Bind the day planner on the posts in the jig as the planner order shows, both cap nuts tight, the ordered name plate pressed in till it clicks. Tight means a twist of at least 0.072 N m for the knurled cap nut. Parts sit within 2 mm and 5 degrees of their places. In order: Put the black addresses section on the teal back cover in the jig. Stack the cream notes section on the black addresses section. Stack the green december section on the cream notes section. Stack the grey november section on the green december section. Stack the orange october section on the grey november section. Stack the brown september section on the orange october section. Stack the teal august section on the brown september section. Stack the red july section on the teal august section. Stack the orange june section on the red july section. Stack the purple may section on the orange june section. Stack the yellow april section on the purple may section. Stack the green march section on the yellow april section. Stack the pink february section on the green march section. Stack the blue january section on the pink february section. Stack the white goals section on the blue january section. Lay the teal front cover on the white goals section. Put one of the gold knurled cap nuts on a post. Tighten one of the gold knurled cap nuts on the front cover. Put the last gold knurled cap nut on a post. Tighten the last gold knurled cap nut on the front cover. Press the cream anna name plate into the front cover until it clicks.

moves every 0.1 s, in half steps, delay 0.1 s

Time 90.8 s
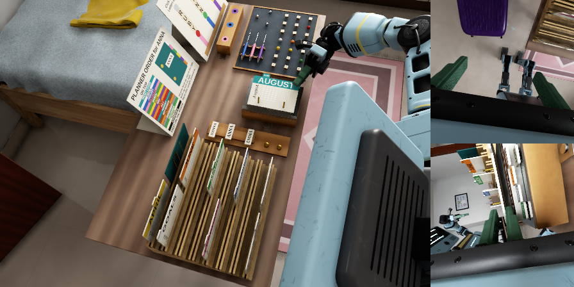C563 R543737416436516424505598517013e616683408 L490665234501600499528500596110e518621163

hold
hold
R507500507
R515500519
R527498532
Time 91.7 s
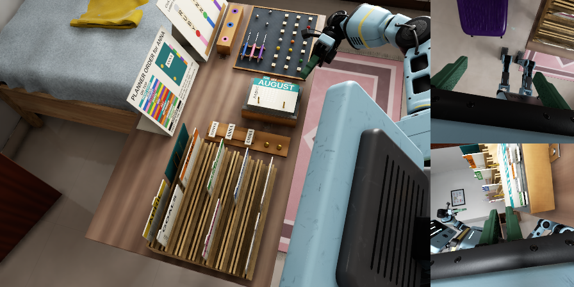C563 R550733423440519422500597523014e615684408 L490665234500600499528500596110e518621163

R485434446543458523500
R470448418549454526500
R459468401549454526500
R455480394549454526500
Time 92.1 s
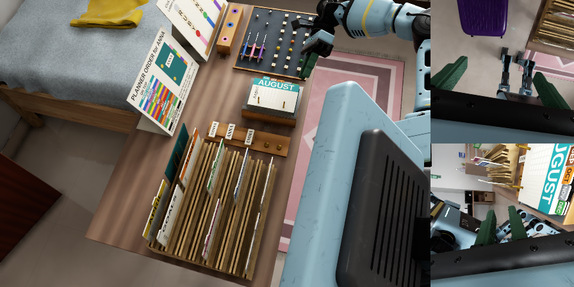C563 R547721410461537416474583549022e619676407 L490665234501600499528500596110e518621163

R453484391549452526500
R451488392549452526500
R451494392549454526500
R450498391549454526500
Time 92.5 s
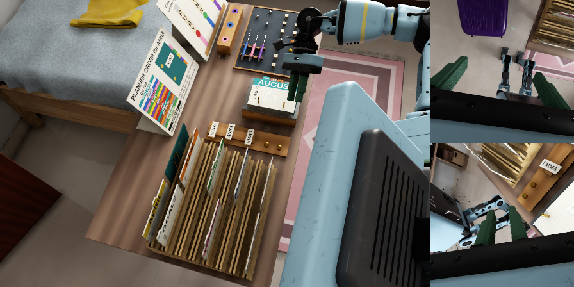C563 R537718387481561423440555559022e620673407 L490665234501600499528501596110e518621163

R448498392547454527500
R447500394547454527500
R448500398547454524500e400552514
R454504409543460523500e396546506
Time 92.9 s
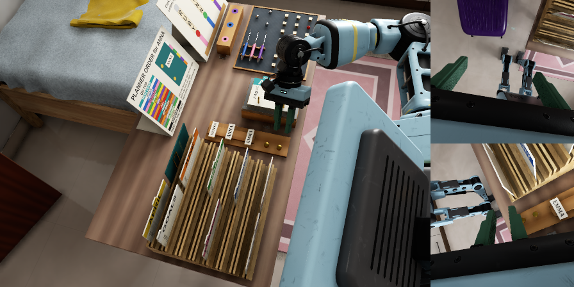C563 R526718364490582444414520546022e609682409 L490665234501600499528501596110e518621163

R460506425536466521500e402540498
R476512451522478512500e432526495
R487510477511490506500
R496506493504496502500
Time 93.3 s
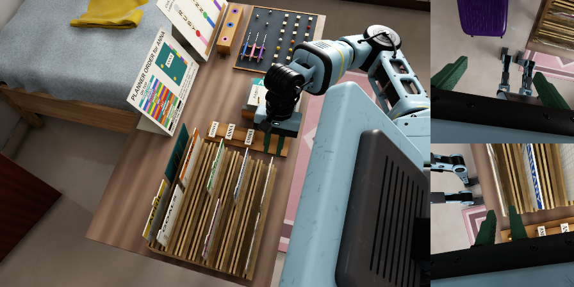C563 R519720351489592462404501529022e589690409 L490665234501600499528500596110e518621163

hold
hold
R500508500
R501520499
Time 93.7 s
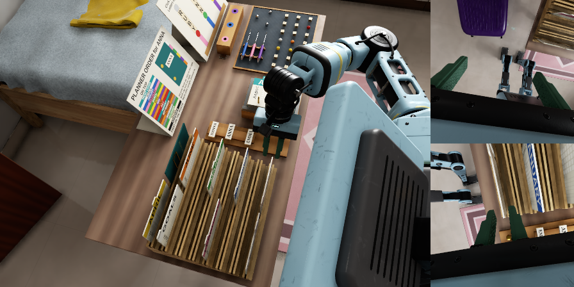C563 R518721350489592463404500528022e587691409 L490665234501600499528500596110e518621163

R501534499
R501542499
R501546499
R500544500
